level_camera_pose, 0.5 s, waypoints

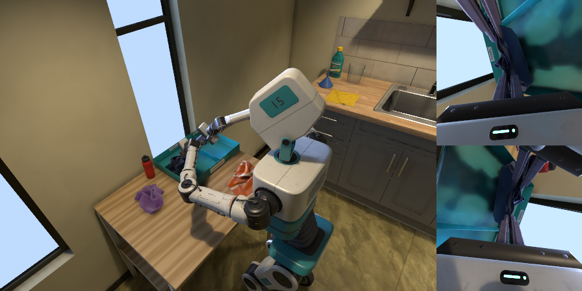R -213 982 1270, -66 71 23, -65 -70 30, 5. L -286 1003 1198, -41 72 57, 49 69 -52, 9. Base. Camera 1132, -4 62 79, 100 7 0
R447745567434571523435430530005 L428751550459572557549569448009 B500500500

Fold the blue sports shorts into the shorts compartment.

R453752562433570524436429529004 L433756545458569559547572450004
